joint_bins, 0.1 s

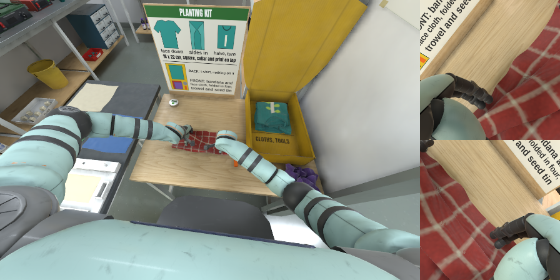R joints 32 8 -48 81 21 -84 79, 468 3 801, -1 0 -100, 100 7 -1, 81, tips 13 -10 103, 18 89 104, 3 85 107. L joints 60 48 -94 95 35 -57 107, 481 171 804, 0 0 -100, -100 10 0, 70, tips 12 1 105, 18 -80 105, 4 -84 106. Torso joints 327. Base. Head 7 55. Camera 90 9 1442, 52 7 -85, 12 -99 -1

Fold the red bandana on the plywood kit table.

128 128 129 129 129 126 128 255 128 128 128 128 128 128 128 129 128 129 128 128 129 132 124 129 243 128 128 128 128 127 128 128 128 128 128 128 128 128 128 128
